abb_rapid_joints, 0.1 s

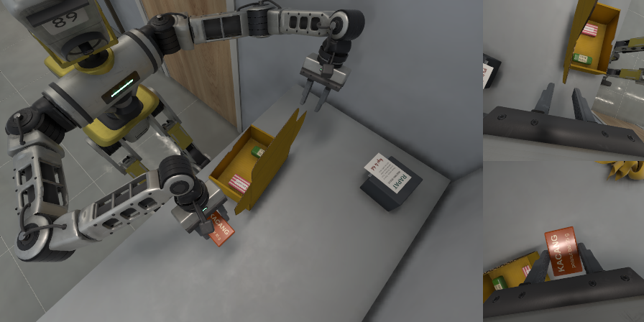R joints 91 28 -77 92 -107 97 69, 530 -108 158, 34 -4 -94, -14 -99 0, 55. L joints 92 48 -64 63 -81 108 -65, 528 314 214, 2 -36 -93, -100 -7 0, 35. Torso joints 301. Base. Camera 683 -156 785, -31 32 -90, 77 63 -4
T_ROB_R: MoveAbsJ [91.4,27.7,-77.0,92.1,-107.2,96.9,69.3], vmax, fine, tool0;
T_ROB_R: g_MoveTo 54.7;
T_ROB_L: MoveAbsJ [91.9,47.5,-63.8,63.2,-80.9,107.6,-65.1], vmax, fine, tool0;
T_ROB_L: g_MoveTo 35.5;
Set_torso [301.3];
Set_base [0.0,0.0,0.0];

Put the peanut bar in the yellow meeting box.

T_ROB_R: MoveAbsJ [93.2,23.6,-76.0,96.2,-105.0,100.2,73.7], vmax, fine, tool0;
T_ROB_R: g_MoveTo 52.6;
Set_base [-0.1,0.0,0.0];
